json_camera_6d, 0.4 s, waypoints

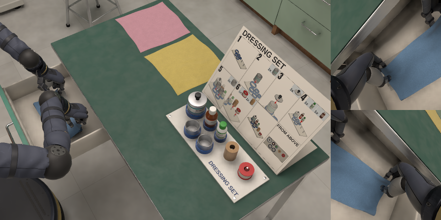R -361 53 1405, -17 68 71, 77 -36 53, 7, tips 15 30 124, 17 62 125, 6 44 69, -10 40 61, -21 39 56. L -478 -70 1499, -29 67 68, -83 17 -53, 9, tips 14 -30 124, 16 -64 126, 6 -45 69, -10 -41 62, -21 -39 56. Base. Camera 1895, 0 -58 -82
{"right": {"position": [-0.361, 0.053, 1.405], "rotation": [-0.616, -0.640, 0.459, 0.768, -0.360, 0.530], "gripper": 0.007, "thumb": [0.015, 0.030, 0.124], "index": [0.017, 0.062, 0.125], "middle": [0.006, 0.044, 0.069], "ring": [-0.010, 0.040, 0.061], "little": [-0.021, 0.039, 0.056]}, "left": {"position": [-0.478, -0.070, 1.499], "rotation": [0.467, 0.724, -0.507, -0.833, 0.170, -0.526], "gripper": 0.009, "thumb": [0.014, -0.030, 0.124], "index": [0.016, -0.064, 0.126], "middle": [0.006, -0.045, 0.069], "ring": [-0.010, -0.041, 0.062], "little": [-0.021, -0.039, 0.056]}, "base": [0.000, 0.000, 0.000]}

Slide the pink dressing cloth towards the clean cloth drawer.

{"right": {"position": [-0.359, 0.051, 1.405], "rotation": [-0.616, -0.640, 0.459, 0.773, -0.379, 0.509], "gripper": 0.025, "thumb": [0.015, 0.018, 0.125], "index": [0.015, 0.075, 0.125], "middle": [0.006, 0.043, 0.074], "ring": [-0.010, 0.040, 0.065], "little": [-0.021, 0.040, 0.059]}, "left": {"position": [-0.475, -0.073, 1.500], "rotation": [0.466, 0.724, -0.510, -0.849, 0.202, -0.488], "gripper": 0.026, "thumb": [0.015, -0.018, 0.124], "index": [0.015, -0.075, 0.125], "middle": [0.006, -0.044, 0.074], "ring": [-0.010, -0.040, 0.066], "little": [-0.021, -0.039, 0.060]}, "base": [0.000, 0.000, 0.000]}
